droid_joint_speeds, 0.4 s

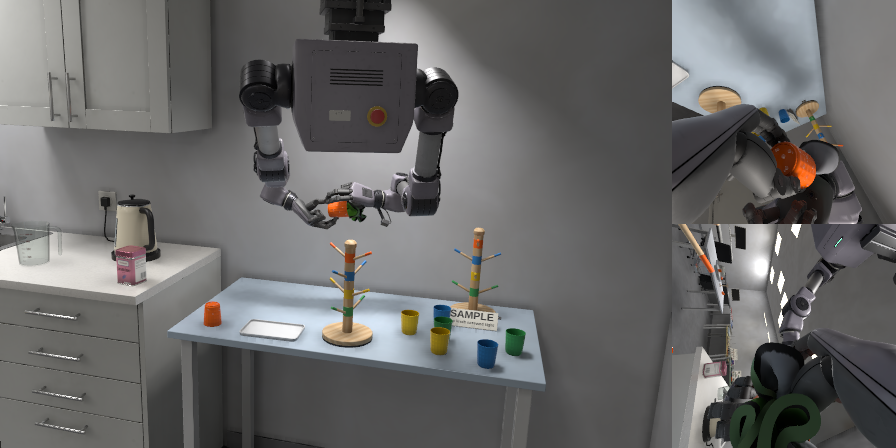R joints 21 3 74 99 -95 -133, 504 -21 1182, 38 87 -32, -65 50 57, 55, tips 13 12 125, 24 82 125, 5 82 125, -11 40 66, -27 38 60. L joints 43 -6 38 62 -100 87, 538 -23 1153, -21 -94 26, 23 22 95, 43, tips 13 -17 124, 23 -75 126, 5 -75 125, -12 -43 56, -28 -40 51. Torso joints 746. Base. Camera -1498 201 1568, 97 -11 -22, -11 -99 3

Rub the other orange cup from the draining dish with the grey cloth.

[0.09, -0.01, -0.10, -0.01, -0.01, -0.02, 0.50, 0.002, 0.002, 0.001, 0.000, 0.000, 0.000, 0.000, 0.000, 0.000, 0.000, 0.000, 0.000, 0.000, 0.000, 0.000, -0.01, 0.00, 0.01, 0.00, 0.00, 0.00, 0.71, 0.000, 0.000, 0.000, 0.000, 0.000, 0.000, 0.000, 0.000, 0.000, 0.000, 0.000, 0.000, 0.000, 0.000, 0.000, 0.000, 0.000, 0.000, 0.000]
